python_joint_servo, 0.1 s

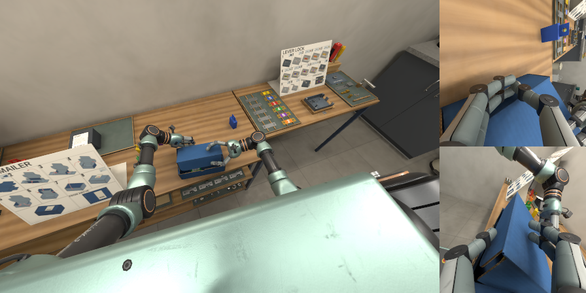R joints 4 7 80 83 -87 -32, 446 -64 136, 5 97 -26, 90 7 44, 53, tips 0 -36 146, 12 34 146, -12 34 147. L joints 30 -6 52 41 -77 77, 584 16 73, 8 -71 -70, -17 -70 70, 0, tips 0 5 145, 12 -3 146, -12 -4 146. Torso joints 824. Base. Camera 119 -18 770, 50 -13 -86, -26 -97 0
right.servo_j([0.069, 0.130, 1.399, 1.444, -1.519, -0.565])
right.gripper.move(0.053)
right.move_thumb(0.000, -0.036, 0.146)
right.move_index(0.012, 0.034, 0.146)
right.move_middle(-0.012, 0.034, 0.147)
left.servo_j([0.522, -0.101, 0.903, 0.723, -1.342, 1.341])
left.gripper.move(0.000)
left.move_thumb(0.000, 0.005, 0.145)
left.move_index(0.012, -0.003, 0.146)
left.move_middle(-0.012, -0.004, 0.146)
torso.move(0.824)
base.move(0.000, 0.000, 0.000)

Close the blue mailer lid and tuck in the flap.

right.servo_j([0.065, 0.123, 1.360, 1.437, -1.504, -0.668])
right.gripper.move(0.052)
right.move_thumb(0.000, -0.035, 0.146)
right.move_middle(-0.012, 0.034, 0.146)
left.servo_j([0.517, -0.102, 0.909, 0.723, -1.340, 1.347])
left.move_thumb(0.000, 0.003, 0.144)
left.move_index(0.012, -0.002, 0.146)
left.move_middle(-0.012, -0.001, 0.145)
